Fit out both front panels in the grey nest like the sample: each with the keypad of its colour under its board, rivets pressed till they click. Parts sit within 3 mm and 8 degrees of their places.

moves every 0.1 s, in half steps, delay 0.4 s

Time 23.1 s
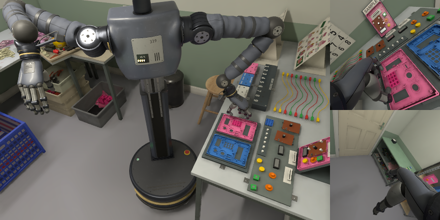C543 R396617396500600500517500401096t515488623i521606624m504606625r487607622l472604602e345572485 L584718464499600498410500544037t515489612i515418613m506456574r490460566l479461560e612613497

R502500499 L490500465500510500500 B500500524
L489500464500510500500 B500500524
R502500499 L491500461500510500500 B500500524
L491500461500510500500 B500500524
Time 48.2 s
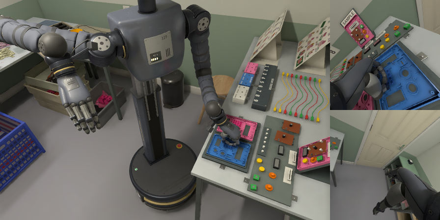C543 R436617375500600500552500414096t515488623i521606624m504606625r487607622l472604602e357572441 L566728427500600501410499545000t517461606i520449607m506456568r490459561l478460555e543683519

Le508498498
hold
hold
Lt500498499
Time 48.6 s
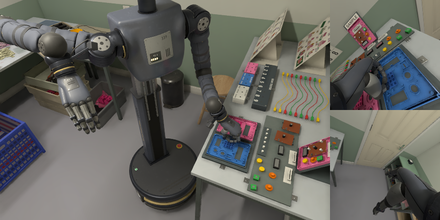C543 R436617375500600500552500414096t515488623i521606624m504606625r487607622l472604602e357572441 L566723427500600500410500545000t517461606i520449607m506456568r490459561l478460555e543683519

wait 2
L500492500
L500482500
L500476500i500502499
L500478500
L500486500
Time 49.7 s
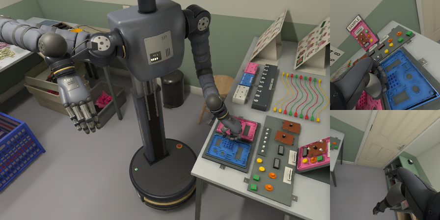C543 R436617375500600500552500414096t515488623i521606624m504606625r487607622l472604602e357572441 L566718427500600501410499545000t517461606i519449607m506456568r490459561l478460555e544683518

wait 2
Lt501499501i500500502
Lt501507510i498489512m500500501
Lt500523518i495468519m500500502r500500502l501500501
Lt497541516i496453513m500500502r500501503l500500502
Lt499539508i499460503m500500505r500501505l501501503
Lt500528500r500501503l500501503
Lt499513498i500491498r500500502
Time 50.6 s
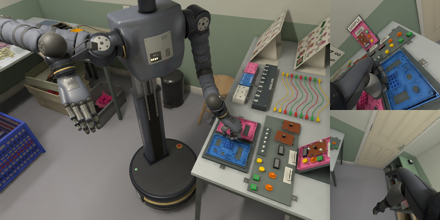C543 R436617375500600500552500414096t515488623i521606624m504606625r487607622l472604602e357572441 L566718427500600501410499545000t518465612i518443616m506456569r490459561l478460555e544683518

Lt499506498
Ll500500501
Lt499496501i500501501
L509500495t499486502i500510502
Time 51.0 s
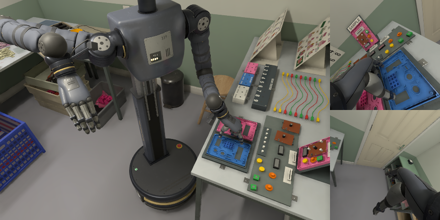C543 R436617375500600500552500414096t515488623i521606624m504606625r487607622l472604602e357572441 L566718427500600501410499545064t516506625i515398625m506456573r490460565l479461558e544683518

L519500488t499483501i500511501
L539500476t500488500i500515501
L556502465500498500500t500491499i500512500
L572502456t500487500i500512500
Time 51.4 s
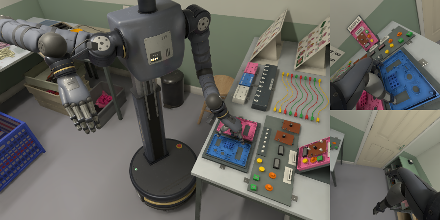C543 R436617375500600500552500414096t515488623i521606624m504606625r487607622l472604602e357572441 L566718427500600501410499545071t515511623i515395624m506456574r490460566l479461560e544683518

L583502448500498500500t500485500i500512500e544490445
L588502447t500488500i500512500e549486442
L590502444t500495500e545482441
L590502444500498500500t501498499l500500499e540478438
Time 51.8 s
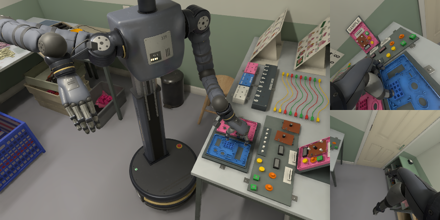C543 R436617375500600500552500414096t515488623i521606624m504606625r487607622l472604602e357572441 L576718421500600501410499544043t515492624i515414625m506456574r490460566l479461560e550682510

L588500447t500499500i500504500l501500500e540474438
L581502451499498498500t500498500
L572506456t500501501i500502500
L547510469t501494499i501507499m500500499r500500499l500500499
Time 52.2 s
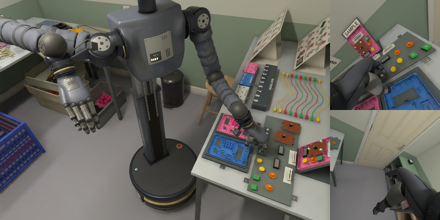C543 R436617375500600500552500414096t515488623i521606624m504606625r487607622l472604602e357572441 L595719409499600501410499543023t515479624i515426625m506456574r490460566l479461560e560678496

L521510487t501500500i500501500m500500501r499500500l499500500
L505506496t500494499i500506499m500500499
L500502500t499501500i499498500m500500501r500500501l500500501
hold
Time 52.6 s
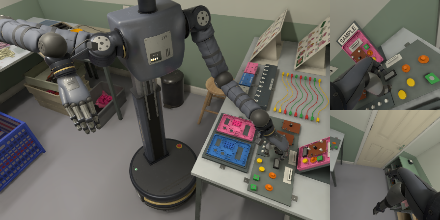C543 R436617375500600500552500414096t515488623i521606624m504606625r487607622l472604602e357572441 L612720398500600501409499542021t515478624i515429625m506456574r490460566l479461560e566673485

hold
hold
hold
hold
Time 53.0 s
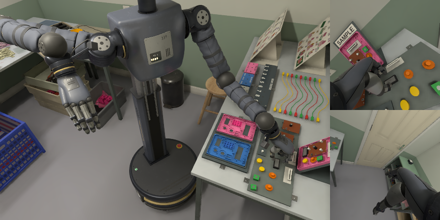C543 R436617375500600500552500414096t515488623i521606624m504606625r487607622l472604602e357572441 L614721397500600501409499542016t515475624i515433625m507456574r490460566l478461560e566673484

L500508500
L500518500498500501500
L500526500
L500530500
L500524500
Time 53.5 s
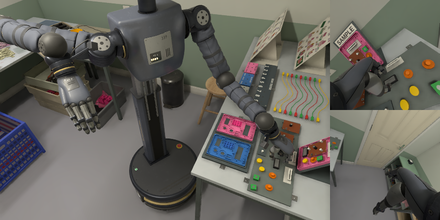C543 R436617375500600500552500414096t515488623i521606624m504606625r487607622l472604602e357572441 L614721397500600501409500542018t515476624i515431625m507456574r490460566l479461560e566673484

L500512500
hold
hold
Lt500497500i500503500
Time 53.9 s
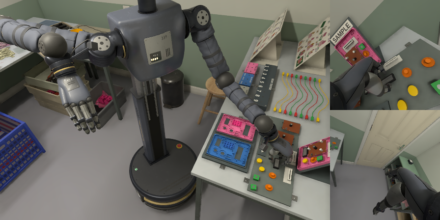C543 R436617375500600500552500414096t515488623i521606624m504606625r487607622l472604602e357572441 L614727397500600500409500542018t515476624i515431625m507456574r490460566l479461560e565673484

Lt500496500i500504500
Li500504500
Lt500497500i500504500
Lt500497500i500504500
Li500504500
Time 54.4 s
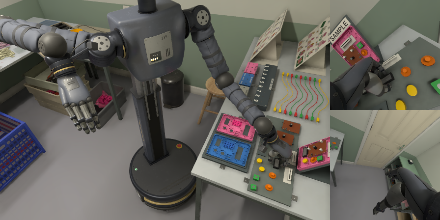C543 R436617375500600500552500414096t515488623i521606624m504606625r487607622l472604602e357572441 L614728397500600500409500542015t515474624i515433625m507456574r490460566l479461560e565673484

Lt500499500i500502500m500500499r500500499l500500499
Lt501497499i501503499m500500497r500500497l500500498
Lt501495499i501505498l501500497
L500492500t500495499m500500497r500500497
L499482502i500504499m500500497l500499498
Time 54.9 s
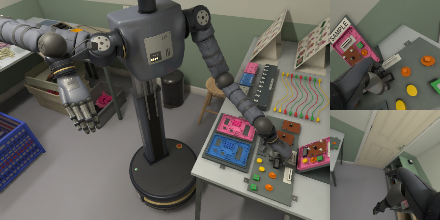C543 R436617375500600500552500414096t515488623i521606624m504606625r487607622l472604602e357572441 L614728397500600500409500542011t515472624i515436626m507456574r490460566l479461560e565673484

L495466504m500500497r500499498l500499498
L484454511501500502500
L454460526503500503500
L425476541506502505500
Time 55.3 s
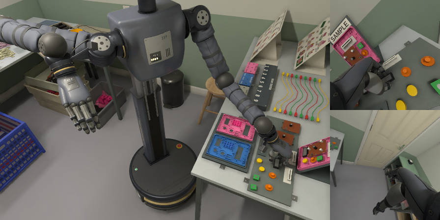C543 R436617375500600500552500414096t515488623i521606624m504606625r487607622l472604602e357572441 L614726397500600500409500542011t515472624i515437625m507456570r490460563l479461557e565673485

L408490550506502505500e470526553
L405498553e466524554
L403500554506500505500e461522551
L403500552506502505500
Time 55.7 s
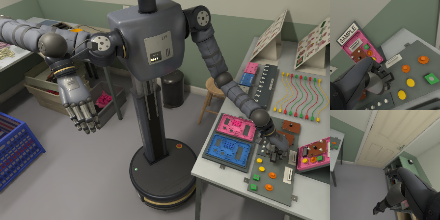C543 R436617375500600500552500414096t515488623i521606624m504606625r487607622l472604602e357572441 L605718403498600502409497542011t515472624i515436625m507456569r490459561l479460555e562676491

L403502552506502505500
L403502554506502505500
L405502553506502505500
L407502551506502505500
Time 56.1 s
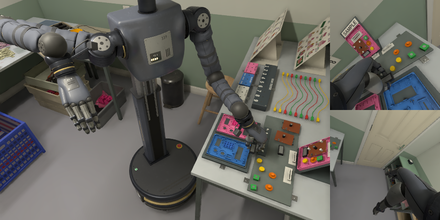C543 R436617375500600500552500414096t515488623i521606624m504606625r487607622l472604602e357572441 L584717414496600505410494543011t515472624i515436625m507456569r490459561l479460555e554681502

L416510546e464502540
L430520539503500503500e484498536
L461522522e498498521
L488516508
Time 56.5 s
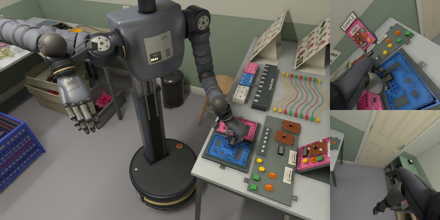C543 R436617375500600500552500414096t515488623i521606624m504606625r487607622l472604602e357572441 L563718426493599508411490544011t515472624i515436625m507456569r490459561l479460555e544684512

hold
L502504499
hold
L500500500
